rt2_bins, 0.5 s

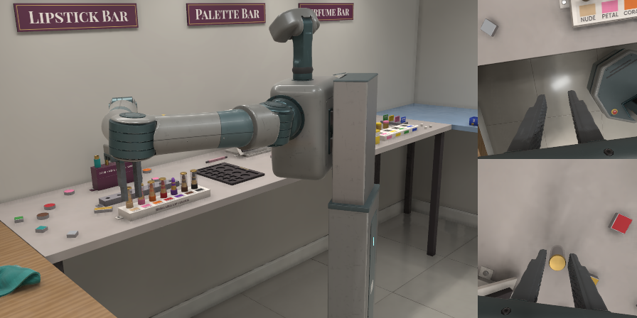R 323 -888 43, 0 0 -100, -98 18 0, 36. L 481 354 137, 0 0 -100, -43 -91 0, 36. Base. Camera -384 1532 622, 38 -89 -26, -92 -39 -3

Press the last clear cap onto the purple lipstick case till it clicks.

0 128 128 128 127 127 128 255 128 128 128 128 128 128 184 128 128 128
